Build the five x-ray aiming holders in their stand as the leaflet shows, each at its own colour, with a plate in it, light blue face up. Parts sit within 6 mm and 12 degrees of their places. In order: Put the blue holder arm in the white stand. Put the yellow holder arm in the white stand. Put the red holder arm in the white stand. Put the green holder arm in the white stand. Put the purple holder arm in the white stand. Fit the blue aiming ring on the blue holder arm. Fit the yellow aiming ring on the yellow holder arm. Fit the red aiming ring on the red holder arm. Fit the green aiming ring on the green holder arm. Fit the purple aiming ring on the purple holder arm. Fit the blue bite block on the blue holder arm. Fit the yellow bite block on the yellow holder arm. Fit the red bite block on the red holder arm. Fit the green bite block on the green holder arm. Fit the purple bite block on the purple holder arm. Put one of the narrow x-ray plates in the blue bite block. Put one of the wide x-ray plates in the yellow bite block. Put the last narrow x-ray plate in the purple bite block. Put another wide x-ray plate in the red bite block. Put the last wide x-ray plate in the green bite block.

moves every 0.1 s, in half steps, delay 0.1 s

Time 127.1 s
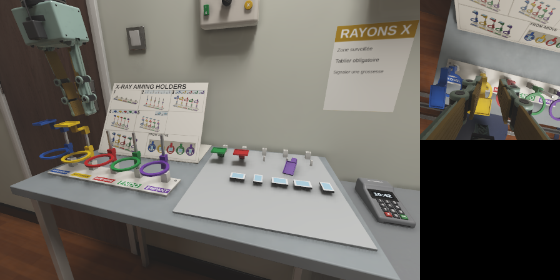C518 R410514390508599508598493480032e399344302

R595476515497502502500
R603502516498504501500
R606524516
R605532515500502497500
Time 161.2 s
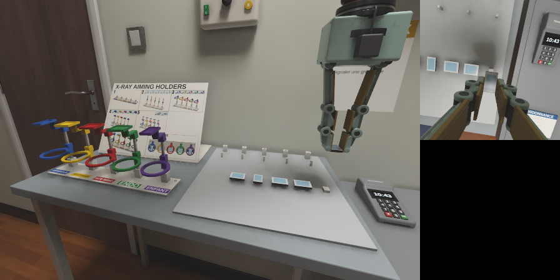C518 R571531355500600500596501473023e500362315

hold
hold
hold
hold
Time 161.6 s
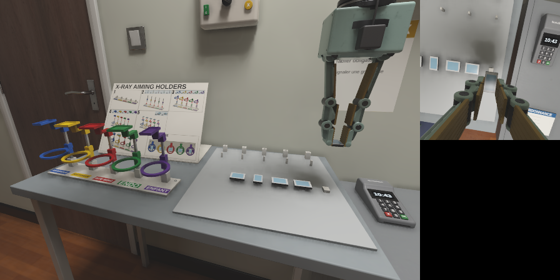C518 R571530355500600500596500473023e501360315

hold
R480496503
R455492507
R427486511500500497500
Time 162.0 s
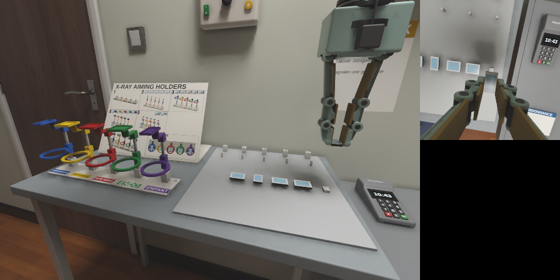C518 R567529356500600501596500473023e498358315

R407486514499498498500
R395484515497498500500
R392486518
R391486516498500501500
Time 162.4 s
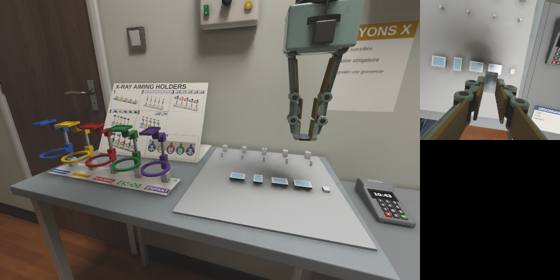C518 R548527359503600500596497474023e484348318

R391486516
R391486516500498503500
R391488516498498504500
R389490517497500502500
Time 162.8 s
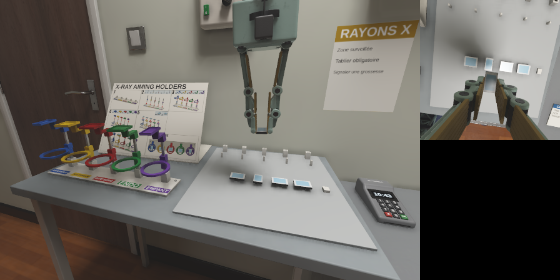C518 R521523363505600500597495475023e469340321

R389490517498500501500
R391490516498498501500
R394490517
R392490518500500503500
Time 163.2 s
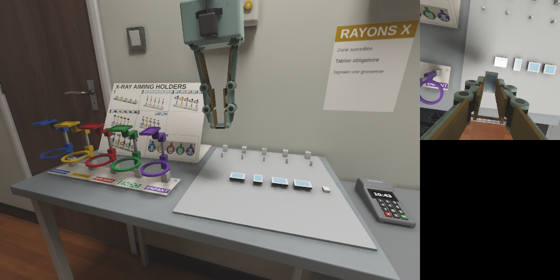C518 R497521367508600499597492475023e453334324

R389490517498500501500
R389490517498498501500
R389490517
R391490516500498503500
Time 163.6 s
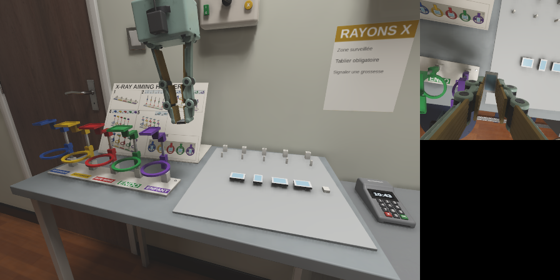C518 R475519371510599498597490476023e437330327

R391490516500498503500
R389492517498500501500
R389490517
R389492517498498504500
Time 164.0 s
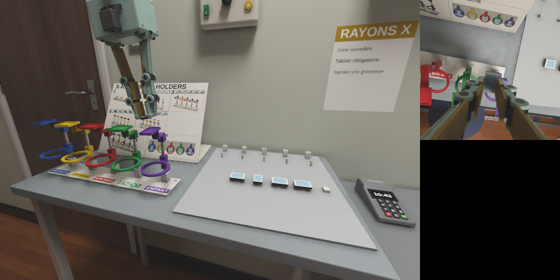C518 R451517375513599498596487476023e421327328

R391492516498498504500
R389492517498500504500
R389492517500500503500
R391496519500498503500
